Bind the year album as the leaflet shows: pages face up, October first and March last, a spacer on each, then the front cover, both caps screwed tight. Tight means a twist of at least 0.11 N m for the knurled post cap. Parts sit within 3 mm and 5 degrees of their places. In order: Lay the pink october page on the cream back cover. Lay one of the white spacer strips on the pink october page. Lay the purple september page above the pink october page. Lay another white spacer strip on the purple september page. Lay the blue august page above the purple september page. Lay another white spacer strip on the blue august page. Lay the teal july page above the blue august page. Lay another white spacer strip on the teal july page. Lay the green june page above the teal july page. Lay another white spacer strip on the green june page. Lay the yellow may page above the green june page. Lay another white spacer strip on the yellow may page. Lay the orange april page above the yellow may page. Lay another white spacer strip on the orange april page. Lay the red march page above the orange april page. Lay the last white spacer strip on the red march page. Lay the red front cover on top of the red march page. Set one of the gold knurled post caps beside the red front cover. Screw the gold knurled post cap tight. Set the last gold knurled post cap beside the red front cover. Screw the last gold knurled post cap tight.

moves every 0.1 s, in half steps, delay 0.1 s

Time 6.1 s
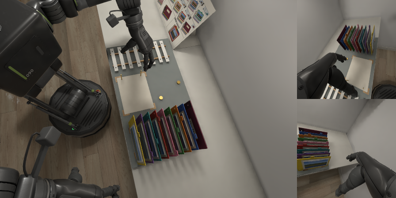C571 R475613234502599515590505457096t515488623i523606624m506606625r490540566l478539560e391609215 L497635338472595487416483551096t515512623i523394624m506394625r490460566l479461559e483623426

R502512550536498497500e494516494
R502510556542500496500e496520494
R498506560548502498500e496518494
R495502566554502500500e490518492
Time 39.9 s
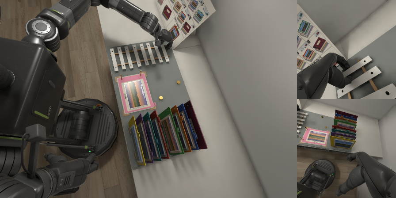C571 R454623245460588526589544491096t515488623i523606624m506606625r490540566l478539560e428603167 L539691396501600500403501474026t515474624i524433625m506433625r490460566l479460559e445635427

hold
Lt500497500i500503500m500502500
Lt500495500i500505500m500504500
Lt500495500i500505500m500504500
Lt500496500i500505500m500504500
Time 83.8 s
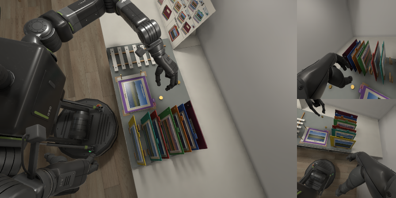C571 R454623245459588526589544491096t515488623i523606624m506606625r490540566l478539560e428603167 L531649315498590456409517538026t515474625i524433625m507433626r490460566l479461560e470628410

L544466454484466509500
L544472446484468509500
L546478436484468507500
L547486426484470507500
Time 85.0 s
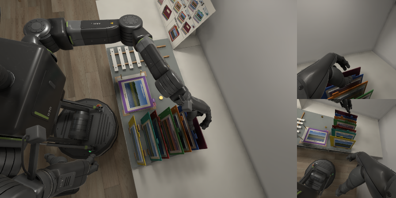C571 R454623245459588526589544491096t515488623i523606624m506606625r490540566l478539560e428602167 L561644268518575436403504477026t515474625i524433625m507433626r490460566l479461560e493628361

L505518474498496500500
L500508490
L498504498
hold
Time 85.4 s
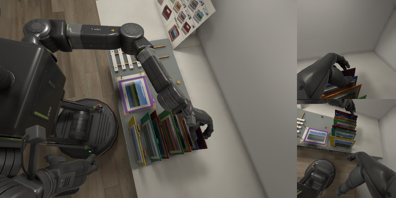C571 R454623245460588526589544491096t515488623i523606624m506606625r490540566l478539560e428602167 L562648263519574436403503475026t515474625i524433625m507433626r490460566l479461560e493629357

hold
hold
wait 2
L496496506
hold
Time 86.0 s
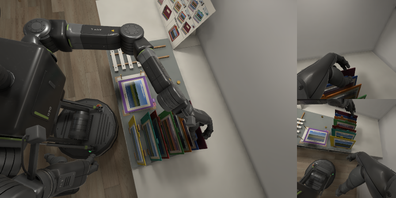C571 R454623245459588526589544491096t515488623i523606624m506606625r490540566l478539560e428602167 L562648263519574436403503475026t515474625i524433625m507433626r490460566l479461560e493629357

hold
hold
L498502502t500496500i500503500m500503500
L498506502t500494500i500505500m500506500
L496512502i500505500
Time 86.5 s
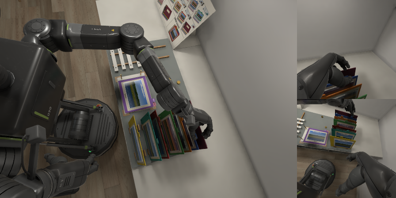C571 R454623245459588526589544491096t515488623i523606624m506606625r490540566l478539560e428602167 L562648263519574436403503475022t515472625i524435625m506435626r490460566l479461560e493629357

L494516502t500496499i499502500m500502499l500500499
L494520502t501492498i499504499m500504499r500500498l500500498
L494518502t500499500i500501500m500501500r500500501l501500500
L494514502t500502500r500500501
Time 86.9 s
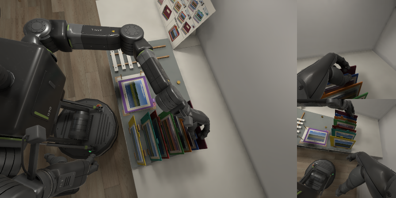C571 R454623245459588526589544491096t515488623i523606624m506606625r490540566l478539560e428602167 L562652263519574436403503475009t516464624i523440625m507440625r490460565l478461559e493632358

L494510502498500502500l500500501
L494506504498500506500m500499500
L494500504498500508500
L494498506498500510500
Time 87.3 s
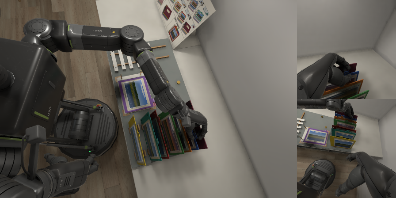C571 R454623245459588526589544491096t515488623i523606624m506606625r490540566l478539560e428602167 L561654264517574435403500475013t515467624i524439625m507440625r490460566l478461560e493633358

L492498504496500510500
L494500504496500508500
L494500504496500508500
L494500506498500508500
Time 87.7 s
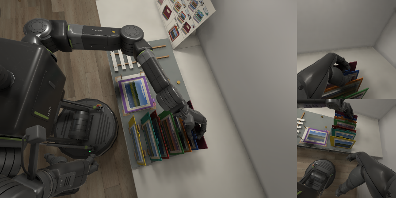C571 R454623245459588526589544491096t515488623i523606624m506606625r490540566l478539560e428602167 L560655264512574434403494475013t515467624i524439625m507439625r490460566l478461560e493633359

L494500506498500508500
L494500504498500506500
L494498504498500506500
hold
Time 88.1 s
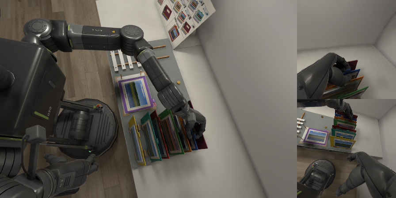C571 R454623245459588526589544491096t515488623i523606624m506606625r490540566l478539560e428602167 L559655264508574433404488475013t515467624i524439625m507439625r490460566l478461560e493633359

hold
hold
L500498502t500496500i500505500m500505500
L502498502
L502498502i500506500m500505500
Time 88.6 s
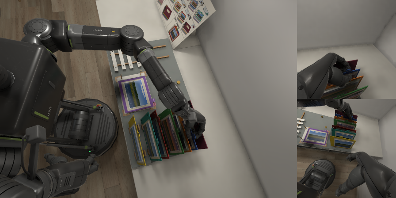C571 R454623245459588526589544491096t515488623i523606624m506606625r490540566l478539560e428602167 L559655265508574433404487475009t515465624i524442626m507442625r490460566l478461560e493633359

L502498502t500497501i500506500m500505500
Lt500497501i500506500m500505500
L500498502t500496500m500504500
L498498502m500501499
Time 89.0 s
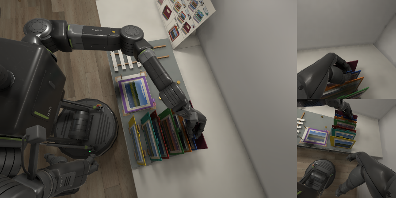C571 R454623245459588526589544491096t515488623i523606624m506606625r490540566l478539560e428602167 L559655265508574433404487475000t515462625i524447626m507447626r490460566l478461560e493633359

Lt500492497i498505498m499504498r500500499l501500499
Lt501485494i497508496m499507496r500500497l501500497
L498496502t502481492i497510495m499509495
L498488504r500500497l501500497
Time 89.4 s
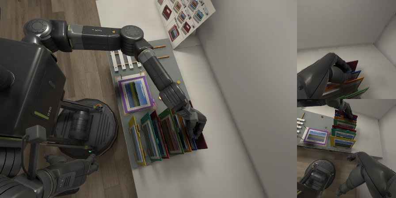C571 R454623245459588526589544491096t515488623i523606624m506606625r490540566l478539560e428602167 L560655265508574433404487475000t515460624i523448626m506448625r490460564l479461558e493633359

L500476504t502483493i498510496r500500497l501500497e502482500
L502460508r500500497
L501450514r500500497l500500498
L497446532
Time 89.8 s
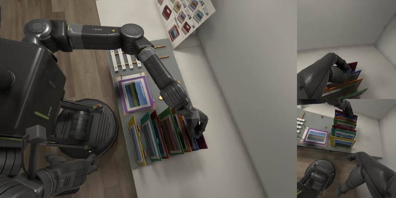C571 R454623245460588526589544491096t515488623i523606624m506606625r490540566l478539560e428603167 L560651265508574433404487475000t515460624i524449625m506448625r490460560l480461555e493629359

L492448554r500499497l500499498
L485460581
L478468597e481492587
L472478607r499499499l500499499e474496597
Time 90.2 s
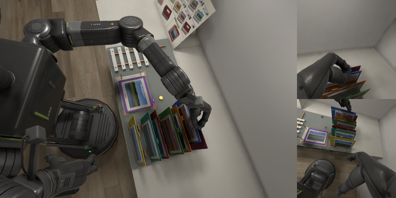C571 R454623245459588526589544491096t515488623i523606624m506606625r490540566l478539560e428602167 L558641277508574433404487475000t515460624i524449625m506448625r491459557l479460552e491627372

L470478613e466498601
L470482615e462504596
L470482613r500499499l500499499e455502592
L472484609500500502500e451502586
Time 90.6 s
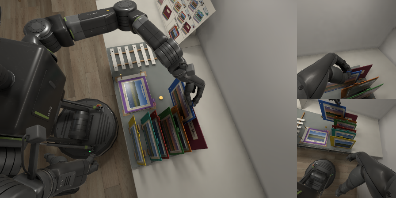C571 R454623245459588526589544491096t515488623i523606624m506606625r490540566l478539560e428603167 L553638300508574433404487475000t515460624i524449625m506448625r490458557l479459552e483627392

L474482601500500506500
L479486585498500512500
L484488563497502518500
L491494538495500526500
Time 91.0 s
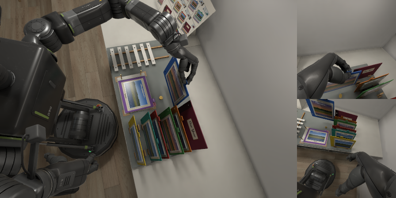C571 R454623245460588526589544491096t515488623i523606624m506606625r490540566l478539560e428603167 L548635319504573432405482474000t515460624i524449625m506448625r490458556l478458551e476626403

L497496520493500532500
L496502506491500538500
L496506504491500538500
L494512502492500540500
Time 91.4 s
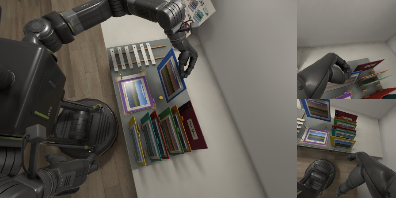C571 R454623245459588526589544491096t515488623i523606624m506606625r490540566l478539560e428603167 L547635323487569428412459476000t515460624i524449625m506448625r490458556l478458551e478625400

L492518502492500540500
L490526500491500538500
L488530502493500538500
L486534501494500540500e509508482
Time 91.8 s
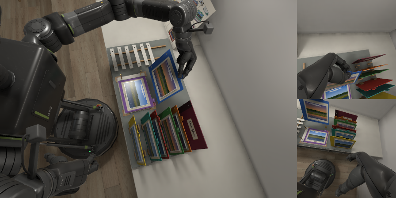C571 R454623245459588526589544491096t515488623i523606624m506606625r490540566l478539560e428603167 L545639323470558424427435479000t515460624i524449625m506448625r490458556l478458551e481627396

L482536501492500540500e509510484
L478538499491500538500
L476542499491500538500
L472544499492500540500
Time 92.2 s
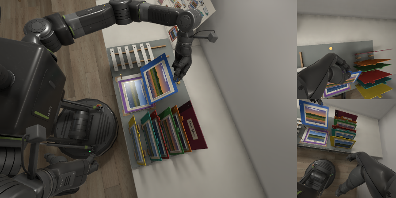C571 R454623245459588526589544491096t515488623i523606624m506606625r490540566l478539560e428603167 L540646323456543421448416483000t515460624i524449625m506447625r490458556l478458551e482630393

L470548497492500540500
L466550497493500538500
L460554496493500538500
L454558496492500540500
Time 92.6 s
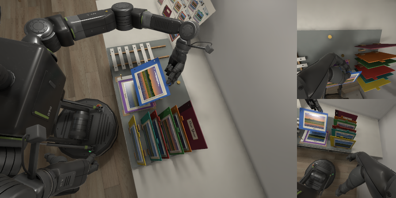C571 R454623245459588526589544491096t515488623i523606624m506606625r490540566l478539560e428603167 L534656322446525419473404488000t515460624i524450625m507447625r490458556l478458551e483637392

L452560496492500540500
L456554496493500534500
L462546495493500530500
L472532497495500522500
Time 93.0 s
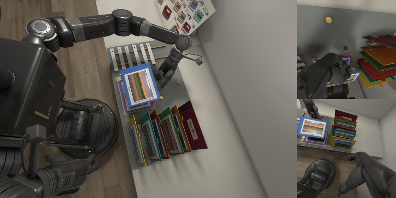C571 R454623245459588526589544491096t515488623i523606624m506606625r490540566l478539560e428603167 L525667321442506418499400494000t515460624i524450625m507447625r490458556l478458551e480646392

L480522499497500514500
L490510498
L496502500500500502500t504482493i498507497m499510495r500499500
L498498500e502492502
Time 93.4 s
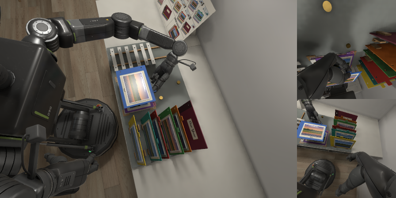C571 R454623245459588526589544491096t515488623i523606624m506606625r490540566l478539560e428603167 L522671320442499418508400496000t515460624i524450625m507447625r490458556l478458551e479649392

hold
hold
hold
hold
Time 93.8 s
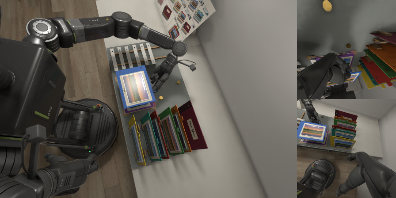C571 R454623245459588526589544491096t515488623i523606624m506606625r490540566l478539560e428603167 L522671321442499418508400496000t515460624i524450625m507447625r490457556l478458551e480648393

hold
hold
L498498498
hold
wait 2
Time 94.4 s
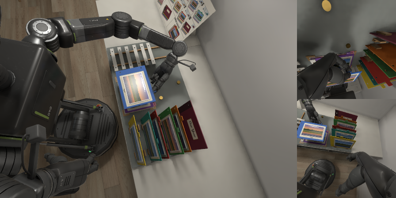C571 R454623245459588526589544491096t515488623i523606624m506606625r490540566l478539560e428603167 L522671320442499418508400496000t515460624i524450625m507447625r490457556l478458551e480648393

L498504500500500502500
L498512500502500504500
L498520500504502506500
L498522500504502506500
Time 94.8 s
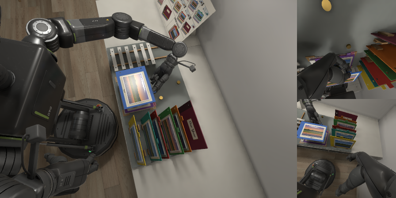C571 R454623245459588526589544491096t515488623i523606624m506606625r490540566l478539560e428603167 L522674320442499418510401494000t515460624i524450625m507447625r490457556l478458551e480649391

L498524500504502506500m498511494
L498522500
L498514500
L498508502
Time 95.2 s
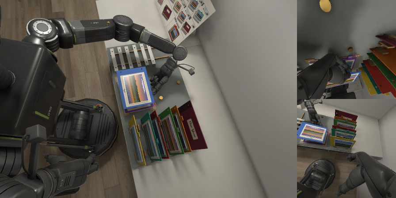C571 R454623245459588526589544491096t515488623i523606624m506606625r490540566l478539560e428603167 L522678320441499419513401492000t515460624i524449625m505448625r490457556l478458551e480650390

hold
hold
hold
L500494500
L500490500498498498500
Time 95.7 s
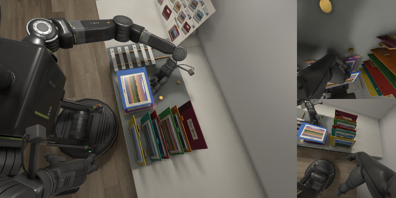C571 R454623245459588526589544491096t515488623i523606624m506606625r490540566l478539560e428603167 L522679320441499419513401492000t515460624i524449625m505448625r490457556l478458551e480651390

L498490500496498496500
L498492500496496496500
L498498500
L498502500498498498500
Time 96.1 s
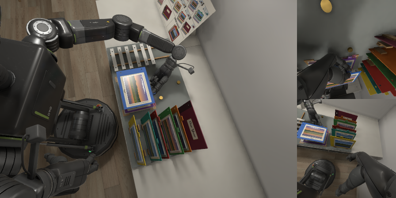C571 R454623245459588526589544491096t515488623i523606624m506606625r490540566l478539560e428603167 L522678320443498418511401495000t515460624i524449625m505448625r490457556l478458551e479651391

L498506500
L498504500
hold
hold
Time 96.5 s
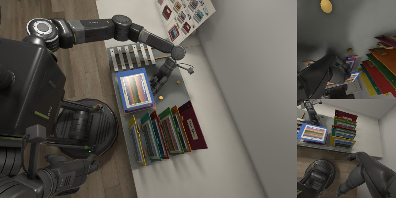C571 R454623245459588526589544491096t515488623i523606624m506606625r490540566l478539560e428603167 L522679320443498418510401495000t515460624i524449625m505448625r490457556l478458551e479651391

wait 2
L498500500
hold
L498502502
L498504502i497508497
L498504502
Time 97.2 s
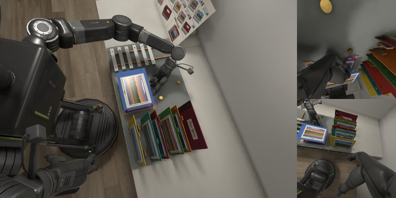C571 R454623245459588526589544491096t515488623i523606624m506606625r490540566l478539560e428603167 L522679320443498418510401495000t515460624i524449625m505448625r490457556l478458551e479652391

L498504500
L498506500
L498508500
L498508500
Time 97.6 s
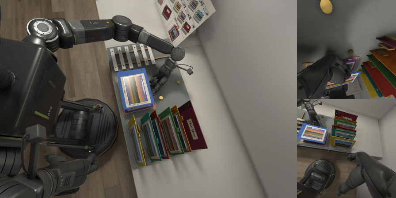C571 R454623245459588526589544491096t515488623i523606624m506606625r490540566l478539560e428603167 L522681320443498418510401495000t515460624i523449625m505448625r490457556l478458551e479653391

L498508500
L498508500
L498506500
L498504500
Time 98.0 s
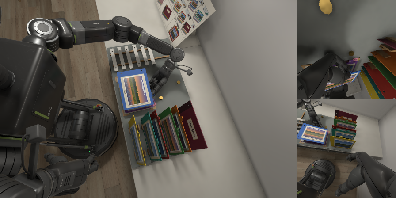C571 R454623245459588526589544491096t515488623i523606624m506606625r490540566l478539560e428603167 L522683320443498418510401495000t515461624i523449626m505448625r490457556l478458551e479653391

hold
hold
L500498502
hold
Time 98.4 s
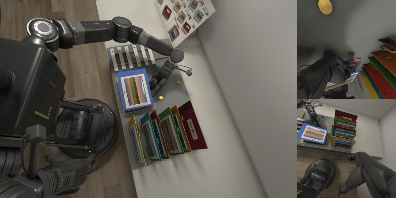C571 R454623245459588526589544491096t515488623i523606624m506606625r490540566l478539560e428603167 L522684320443498418510401495000t515461624i523449626m505448625r490457556l478458551e479653390

Lt502482493i498509496m501509495
L498496500
L498494500
L498490500
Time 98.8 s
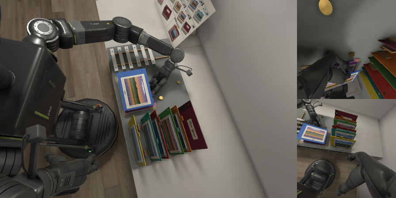C571 R454623245459588526589544491096t515488623i523606624m506606625r490540566l478539560e428603167 L522683320443498418510401495000t515461624i524449625m507448624r490457556l478458551e479653390

L498484502
L498482502m498508496
L498480500
L498482500
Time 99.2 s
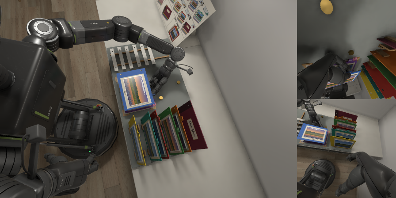C571 R454623245459588526589544491096t515488623i523606624m506606625r490540566l478539560e428603167 L522681320443498418510401495000t514460624i524450625m506448625r490457556l478458551e479652391

L498486500t503482493m499510495
L498492500
hold
hold
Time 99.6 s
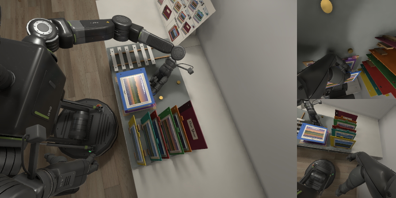C571 R454623245459588526589544491096t515488623i523606624m506606625r490540566l478539560e428603167 L522679320443498418510401495000t514461624i524450625m505448625r490457556l478458551e479652391

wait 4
L498500500
L498500500498502500500
L498502500
L498500500498500502500
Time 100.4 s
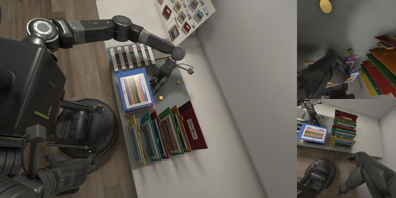C571 R454623245459588526589544491096t515488623i523606624m506606625r490540566l478539560e428603167 L522679320443497418510401496000t514461624i524450625m505448625r490457556l478458551e479652391

L498500500498500502500
L498500500498500502500
L498502500
L498504502
